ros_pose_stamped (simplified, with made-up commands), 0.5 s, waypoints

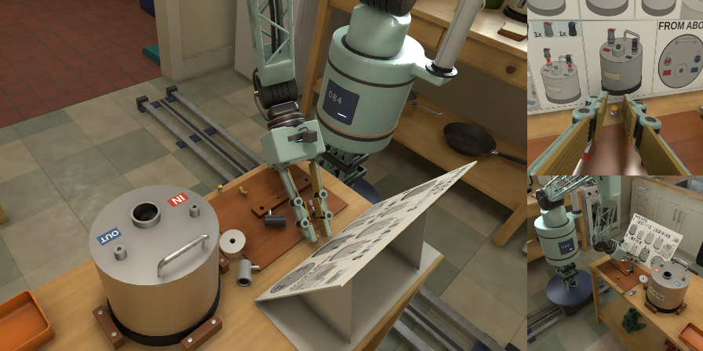R 586 301 40, 23 74 -64, 95 -31 -1, 26. Camera 1094 581 720, -54 -49 -69, -73 68 9
pose: {position: {x: 0.5860, y: 0.3009, z: 0.0398}, orientation: {x: -0.733, y: -0.529, z: -0.342, w: 0.255}}
gripper: {position: 0.0262}

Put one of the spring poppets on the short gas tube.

pose: {position: {x: 0.5861, y: 0.3009, z: 0.0398}, orientation: {x: -0.732, y: -0.531, z: -0.345, w: 0.251}}
gripper: {position: 0.0002}
